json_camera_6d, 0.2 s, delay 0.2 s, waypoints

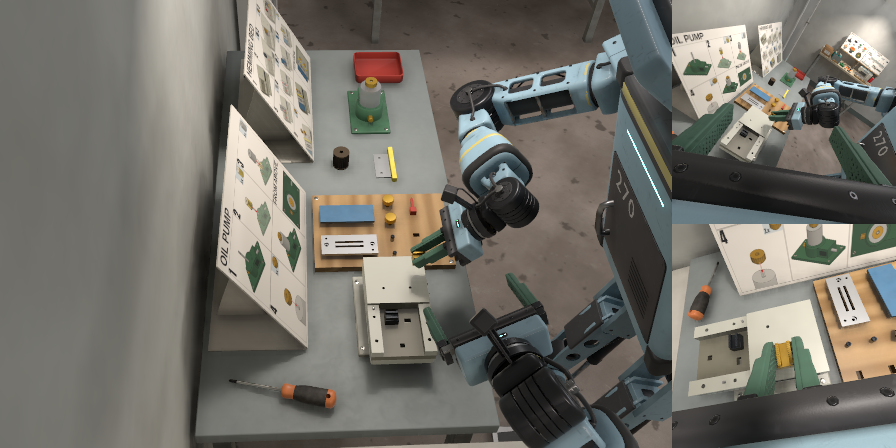R 159 61 1371, -74 47 48, -5 -75 66, 19. L 183 103 970, -21 -48 85, 92 -38 1, 110. Base. Camera 1193, 3 -66 -75
{"right": {"position": [0.159, 0.061, 1.371], "rotation": [-0.672, -0.461, -0.580, -0.053, -0.751, 0.658], "gripper": 0.019}, "left": {"position": [0.183, 0.103, 0.970], "rotation": [-0.321, -0.787, -0.527, 0.924, -0.383, 0.008], "gripper": 0.110}, "base": [0.000, 0.000, 0.000]}

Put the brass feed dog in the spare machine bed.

{"right": {"position": [0.141, 0.137, 1.338], "rotation": [-0.672, -0.470, -0.572, -0.045, -0.745, 0.665], "gripper": 0.000}, "left": {"position": [0.183, 0.103, 0.969], "rotation": [-0.320, -0.788, -0.525, 0.926, -0.379, 0.004], "gripper": 0.110}, "base": [0.000, 0.000, 0.000]}
